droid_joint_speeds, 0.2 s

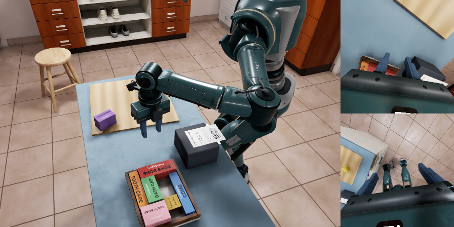R joints 122 31 -93 99 -61 99 -110, 404 -102 1166, 0 0 -100, 0 -100 0, 110. L joints 107 119 -100 110 -96 96 -39, 217 576 954, 1 0 -100, -50 -87 0, 42. Torso joints 394. Base. Camera -123 1100 1560, 35 -67 -65, -88 -47 1

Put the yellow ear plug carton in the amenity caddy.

[0.00, 0.00, 0.00, 0.00, 0.00, 0.00, 0.00, 0.00, -0.10, -0.33, -0.10, 0.49, 0.07, -0.14, 1.06, 0.62, 0.001, 0.000, 0.000, 0.00]
